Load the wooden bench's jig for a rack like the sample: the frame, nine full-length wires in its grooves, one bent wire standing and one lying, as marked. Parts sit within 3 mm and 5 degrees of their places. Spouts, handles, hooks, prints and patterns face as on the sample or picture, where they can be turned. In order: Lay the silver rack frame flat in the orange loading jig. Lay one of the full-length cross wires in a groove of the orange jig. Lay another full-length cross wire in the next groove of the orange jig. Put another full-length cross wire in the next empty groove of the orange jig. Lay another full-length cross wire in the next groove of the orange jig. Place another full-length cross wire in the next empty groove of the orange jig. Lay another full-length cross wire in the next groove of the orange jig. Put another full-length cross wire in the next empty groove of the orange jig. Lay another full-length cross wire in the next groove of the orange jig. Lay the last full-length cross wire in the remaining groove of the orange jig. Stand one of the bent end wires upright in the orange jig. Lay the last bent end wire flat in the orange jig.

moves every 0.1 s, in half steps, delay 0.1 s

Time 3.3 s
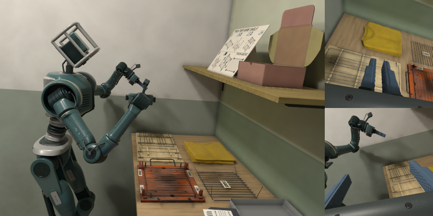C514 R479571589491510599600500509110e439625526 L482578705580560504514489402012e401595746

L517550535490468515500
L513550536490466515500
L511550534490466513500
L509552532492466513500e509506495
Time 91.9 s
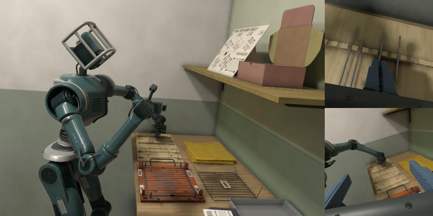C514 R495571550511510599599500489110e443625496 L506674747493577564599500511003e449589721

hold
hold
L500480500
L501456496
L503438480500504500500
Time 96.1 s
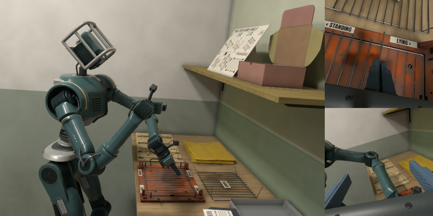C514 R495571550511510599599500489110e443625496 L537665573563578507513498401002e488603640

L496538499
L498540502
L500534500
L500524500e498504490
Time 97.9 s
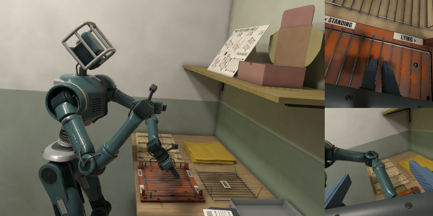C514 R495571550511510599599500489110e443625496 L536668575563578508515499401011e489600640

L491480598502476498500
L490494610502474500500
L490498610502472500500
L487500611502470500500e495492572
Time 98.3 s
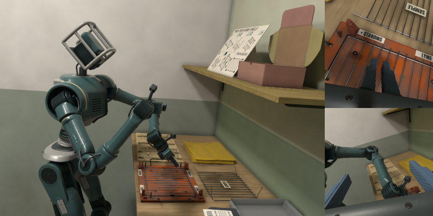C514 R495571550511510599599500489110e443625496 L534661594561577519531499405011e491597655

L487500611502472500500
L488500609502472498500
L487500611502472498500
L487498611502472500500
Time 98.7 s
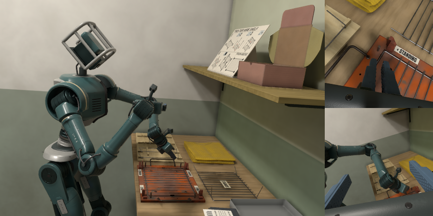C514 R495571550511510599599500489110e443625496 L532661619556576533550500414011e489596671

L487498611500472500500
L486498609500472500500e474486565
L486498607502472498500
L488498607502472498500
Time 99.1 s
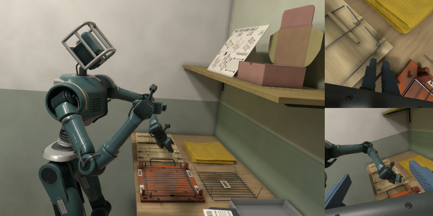C514 R495571550511510599599500489110e443625496 L529661643548576544568500426011e483594687

L486500609502472500500
L486498609502472500500
L486498609502472500500
L486498607502472500500
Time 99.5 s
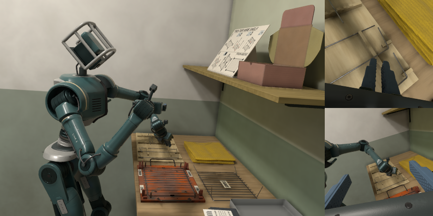C514 R495571550511510599599500489110e443625496 L526660667538575554582501442011e475592701

L486498607502472498500e461484543
L486498607502472498500e462478541
L486498607502472500500
L484498607502472500500
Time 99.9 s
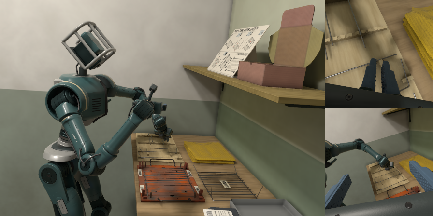C514 R495571550511510599599500489110e443625496 L522660691526574562592501461011e466588711

L484498605502474498500
L484496605500474498500
L484498605500472500500
L484498607502472500500
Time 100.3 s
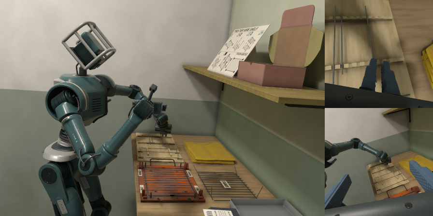C514 R495571550511510599599500489110e443625496 L519659715513574566598500481011e457586718

L486498603502474498500
L488498595502474498500
L487502585502478500500
L491508561500484500500
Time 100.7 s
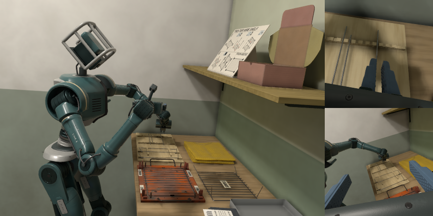C514 R495571550511510599599500488110e443625496 L516659738498573568600500502011e453585720

L494514540500490500500
L497510518
hold
L500500500
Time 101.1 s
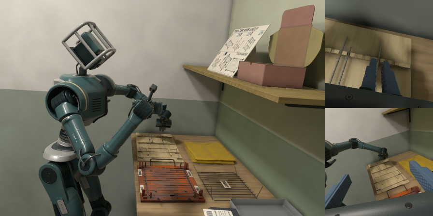C514 R495571550511510599599500488110e443625496 L514661748493573568599500511011e453586720

hold
L502502500e509494497
L502516500498498500500
L504530501494498497500
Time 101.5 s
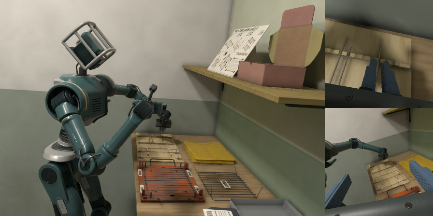C514 R495571550511510599599500489110e443625496 L514662748493573568599500511011e453586720

L504544503494500499500
L504548503494500499500
L502538500
L500526500
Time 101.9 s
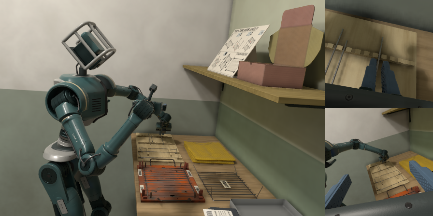C514 R495571550511510599599500488110e443625496 L515670748493576565599500512011e456589718

L500514500
hold
hold
L500500500500500500489
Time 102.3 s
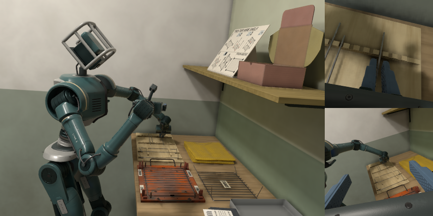C514 R495571550511510599599500489110e443625496 L515674748493576565599499512011e457590717

hold
hold
hold
hold
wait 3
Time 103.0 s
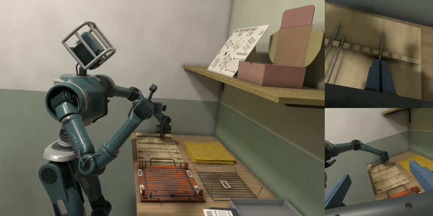C514 R495571550511510599599500489110e443625496 L515674748493576565599499512002e457590717

L500478500
L501454496
L504438476500506500500
L507436453500512500500
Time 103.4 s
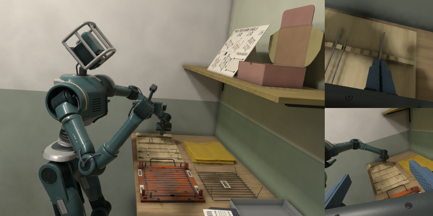C514 R495571550511510599599500489110e443625496 L515667747493576565599499511002e455588718

L511458425500518500500
L515486403500524502500
L516500393500528502500
L516504391500528500500
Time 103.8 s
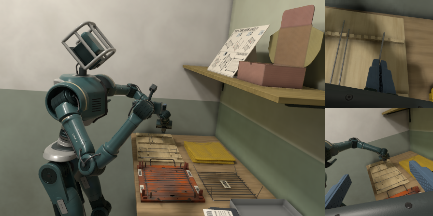C514 R495571550511510599599500489110e443625496 L518660729504576565600500495002e453585720

L515504389498528500500e531504480
L515504389498526500500
L516502391500526500500
L516504391500528500500
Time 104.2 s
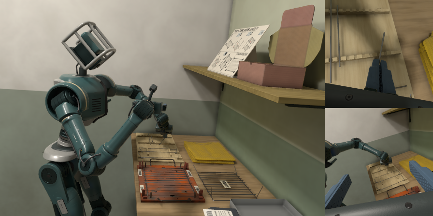C514 R495571550511510599599500489110e443625496 L521660705517576562597499474002e460586716

L517504389498528500500
L515504389498526502500
L515502389500528502500e548510451
L515502389500528500500
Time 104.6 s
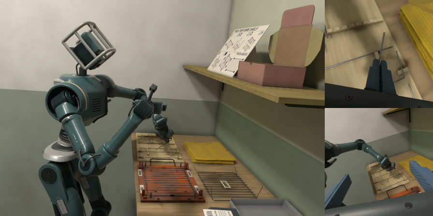C514 R495571550511510599599500489110e443625496 L525661680530577557589500454002e469590708

L514502391500526500500
L514504391498528500500
L517502389498528500500
L515502389500528500500e539508431
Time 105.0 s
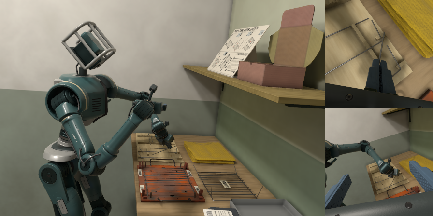C514 R495571550511510599599500488110e443625496 L528662656541577549577499436002e478593696

L513502387500528500500
L515502387498528500500
L515504387498528500500
L515502389500528500500
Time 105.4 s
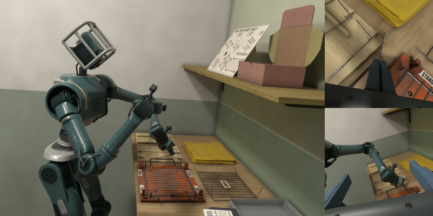C514 R495571550511510599599500488110e443625496 L531662631551577539562499422002e486596680

L513502387500528500500
L513502387498526500500e516500421
L513502389498526500500
L513502389500528500500
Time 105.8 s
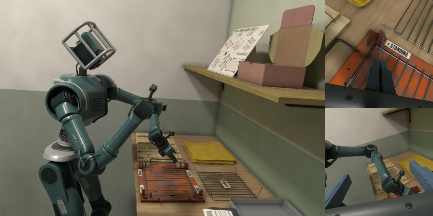C514 R495571550511510599599500489110e443625496 L534663605558577528545499411002e490597663

L511502386500528500500
L511502386498528500500
L512502397498526500500
L510504406500524500500
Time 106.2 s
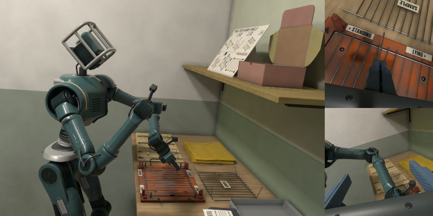C514 R495571550511510599599500489110e443625496 L537663581562577515525499403002e490598645

L506512430500518500500
L505516456498512500500
L503512480
hold
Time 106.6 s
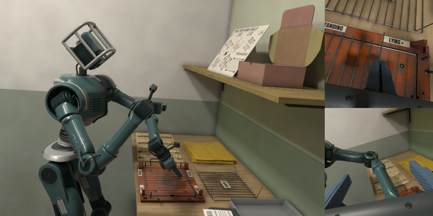C514 R495571550511510599599500488110e443625496 L539666567563577507513498401002e488600633

hold
hold
hold
L498514502
L496528501
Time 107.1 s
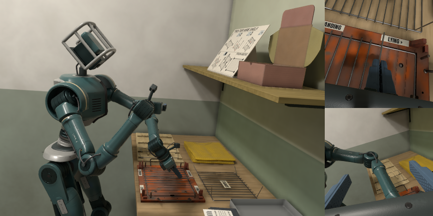C514 R495571550511510599599500488110e443625496 L539666567564577507513498401002e487600632

L496536501
L498538502
L498532500
L500522500
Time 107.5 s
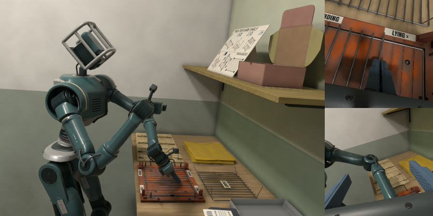C514 R495571550511510599599500489110e443625496 L538674567563577508514498401002e486604631

L500510500
L500504500500500500510
L500502500500500500506
hold
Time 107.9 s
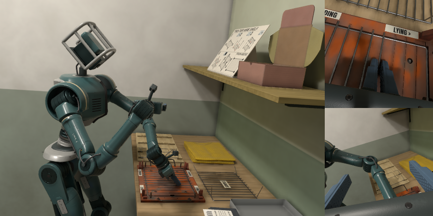C514 R495571550511510599599500489110e443625496 L538676567564577507513498401011e485606630

hold
hold
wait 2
L500480500500500502503
L499456504
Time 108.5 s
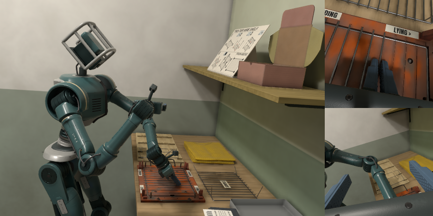C514 R495571550511510599599500489110e443625496 L538676567563577508514499401006e485605631

L497436522500494500500
L489436547500488500500e525460546
L482454576502482498500
L477482602502476498500
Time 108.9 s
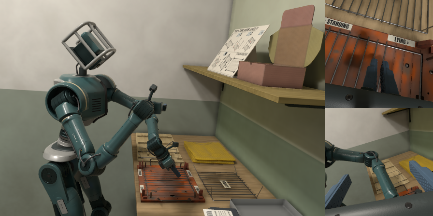C514 R495571550511510599599500489110e443625496 L537664572563577510518498402008e489599637

L475496612502472500500
L475498614502470500500
L473500613502470500500
L471500613500472500500
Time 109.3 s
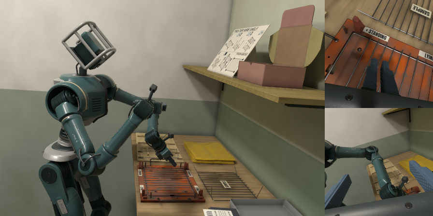C514 R495571550511510599599500489110e443625496 L531661595560577523536499407008e491597654

L471500615502472500500e490494579
L473500615502472500500e486492577
L473500611502472498500e480494576
L471500613502470498500e481482570
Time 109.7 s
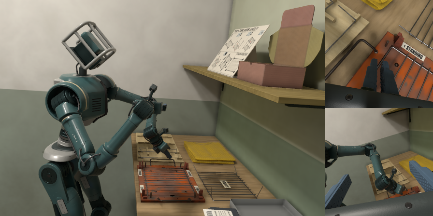C514 R495571550511510599599500489110e443625496 L525661620554576535555500416008e489596672

L471498611502472500500e480474568
L471498611502472500500e473476573
L471498611502472500500
L471498611502472500500
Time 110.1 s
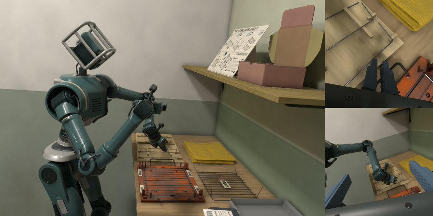C514 R495571550511510599599500489110e443625496 L519661645546576547571500430008e483592688

L471498609502472500500
L469498609502472500500
L470498607502472500500
L471498609502472500500
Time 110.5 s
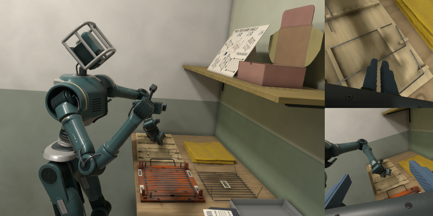C514 R495571550511510599599500489110e443625496 L512660669535575556585501447008e472590704

L471498609502474498500e441478554
L469498609502474498500e440474550
L470498607500472500500
L469498609500472500500
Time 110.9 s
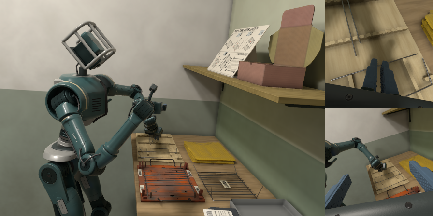C514 R495571550511510599599500489110e443625496 L505660693523574563594500465008e459585716

L469498609502472500500
L470498607502472500500
L470496607502474498500
L470496605502474498500
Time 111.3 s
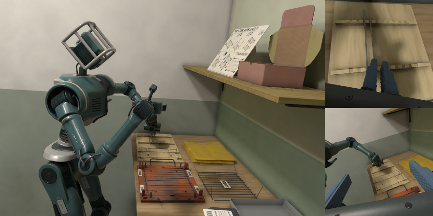C514 R495571550511510599599500489110e443625496 L499659717509574567599501486008e445582724

L471500599502474500500
L475502587502478500500
L482508566500484500500
L488512541500490500500
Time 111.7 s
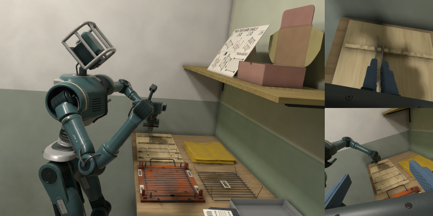C514 R495571550511510599599500489110e443625496 L492659739496573568600500505008e436579727

L495510519
L499504504500498500500
L500500498
hold
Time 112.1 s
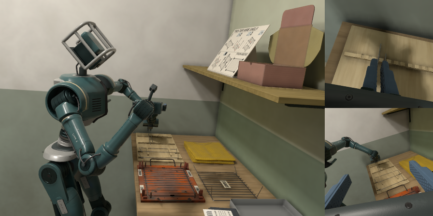C514 R495571550511510599599500489110e443625496 L491661745493573568599500510008e435579727

L500502500
L502516500496500499500
L504534501492500499500
L504544503492500499500
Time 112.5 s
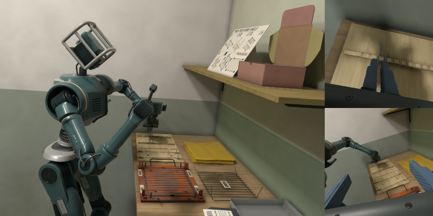C514 R495571550511510599599500489110e443625496 L491664744493575566599500510008e436580727

L502546502494500499500
L500538500
L500526500
L500514500
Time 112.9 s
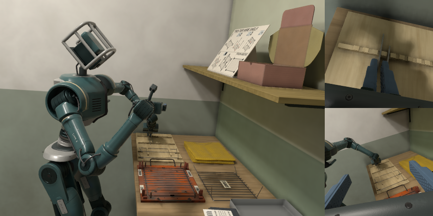C514 R495571550511510599599500488110e443625496 L491673745493577563599500510008e439582726

L500506500
L500502500
hold
L500500500500500500492
hold
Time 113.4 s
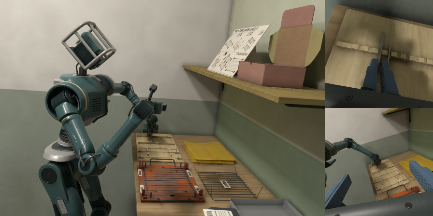C514 R495571550511510599599500489110e443625496 L492674745493577563599500510008e440583726

hold
hold
hold
hold
L500478500
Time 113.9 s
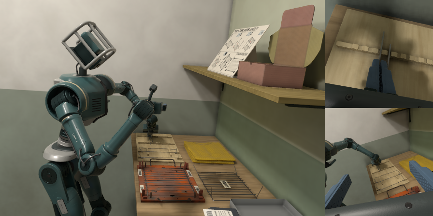C514 R495571550511510599599500489110e443625496 L492674745493577564599500510002e440583726

L501454496
L507438479500506500500
L517434456500514500500
L525454429500524500500
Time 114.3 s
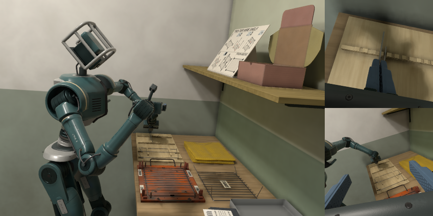C514 R495571550511510599599500489110e443625496 L493663742496577564600500507002e436580727

L532478406500530500500
L538492394500534500500
L538496393500534502500e546506487
L536496394498534502500
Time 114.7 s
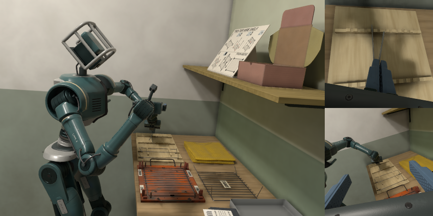C514 R495571550511510599599500489110e443625496 L500658721511577563599500483002e439581726

L538494394498534500500
L536498394500534500500
L536498394500534500500
L536496394498534500500
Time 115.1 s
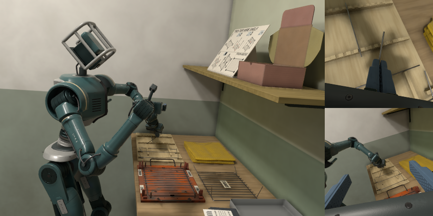C514 R495571550511510599599500489110e443625496 L508657697526577558591500458002e451583721

L537496390498534500500
L535496390500534500500e561510455
L534496392500534500500e560506450
L536494392498534502500e554506449
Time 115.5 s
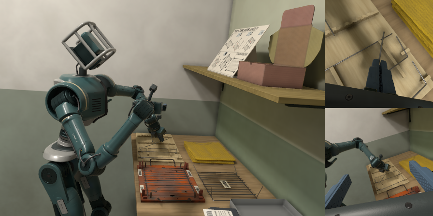C514 R495571550511510599599500488110e443625496 L516656673540577549577500436002e465586712

L536496392498534502500e551510445
L535496390500534500500e551504441
L535494390500534500500
L532496392498534500500
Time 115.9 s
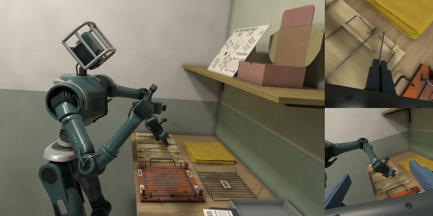C514 R495571550511510599599500488110e443625496 L524655649551578536558500418002e477588699

L533496390498534500500
L533496390500536500500
L533496390500536500500e532494434
L533494390498534500500
